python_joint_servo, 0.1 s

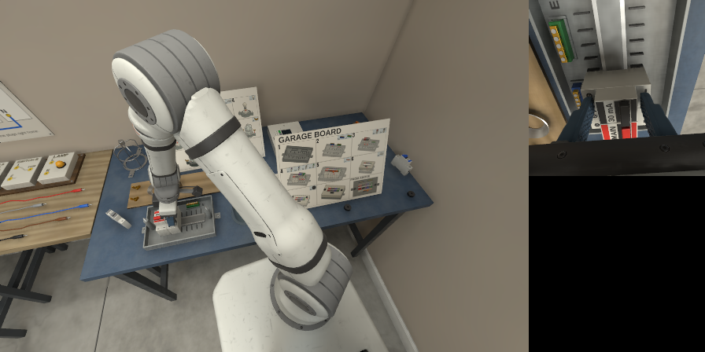R joints -35 35 120 34 18 100, 431 313 73, 3 23 -97, -99 11 0, 54. Torso joints 535. Base. Head -19 53. Camera -6 126 758, 57 -20 -80, -33 -94 0
arm.servo_j([-0.619, 0.613, 2.100, 0.592, 0.321, 1.750])
arm.gripper.move(0.054)
torso.move(0.535)
base.move(0.000, 0.000, 0.000)
head.move(-0.335, 0.922)

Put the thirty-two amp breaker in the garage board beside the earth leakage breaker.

arm.servo_j([-0.620, 0.605, 2.101, 0.579, 0.327, 1.764])
